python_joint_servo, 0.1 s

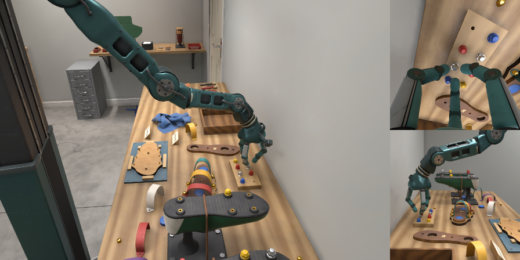R joints -5 32 43 -21 -39 -146, 600 20 58, 0 1 -100, -96 28 0, 23, tips 0 -20 152, 18 10 152, -17 10 152. Torso joints 827. Camera 193 -776 654, 21 86 -47, 97 -25 -2
arm.servo_j([-0.086, 0.561, 0.747, -0.373, -0.682, -2.550])
arm.gripper.move(0.023)
arm.move_thumb(0.000, -0.020, 0.152)
arm.move_index(0.018, 0.010, 0.152)
arm.move_middle(-0.017, 0.010, 0.152)
torso.move(0.827)

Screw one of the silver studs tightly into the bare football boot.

arm.servo_j([-0.087, 0.569, 0.718, -0.383, -0.662, -2.536])
arm.move_middle(-0.017, 0.010, 0.153)
